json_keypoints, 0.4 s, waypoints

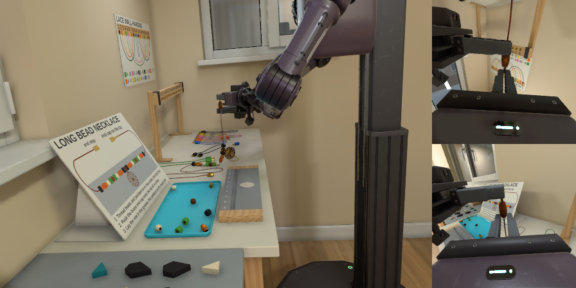R 421 -176 221, 71 70 0, 70 -71 -1, 13. L 420 -169 277, 71 -71 0, 71 71 1, 3. Base. Camera 305 1141 417, 11 -96 -24, -99 -9 -8
{"right": {"points": [336.1, -260.3, 220.1, 409.6, -164.0, 220.7, 432.9, -187.5, 220.3]}, "left": {"points": [335.1, -84.2, 276.8, 428.3, -160.7, 276.7, 411.8, -177.3, 276.5]}, "base": [0.0, 0.0, 0.000]}

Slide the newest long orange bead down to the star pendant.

{"right": {"points": [336.5, -259.9, 172.6, 409.7, -164.1, 160.6, 432.8, -187.4, 160.4]}, "left": {"points": [335.0, -84.4, 277.9, 427.0, -162.1, 277.4, 412.9, -176.3, 277.3]}, "base": [0.6, -0.4, 0.000]}
